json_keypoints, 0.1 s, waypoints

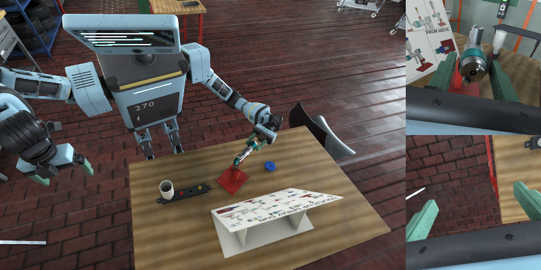R 437 -359 368, -1 0 -100, 18 98 0, 110. L 486 347 161, 33 -94 1, -94 -33 -6, 48. Base. Camera 846 -139 907, -54 31 -78, 46 89 3
{"right": {"points": [438.2, -359.2, 488.5, 425.4, -423.2, 368.6, 448.5, -295.3, 368.3]}, "left": {"points": [446.3, 460.5, 160.0, 454.2, 336.1, 159.0, 518.2, 358.6, 163.0]}, "base": [0.0, 0.0, 0.000]}

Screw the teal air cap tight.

{"right": {"points": [438.0, -359.4, 489.0, 425.7, -423.5, 369.2, 447.7, -295.4, 368.9]}, "left": {"points": [446.0, 461.0, 160.3, 454.4, 336.8, 169.0, 517.1, 358.7, 154.4]}}
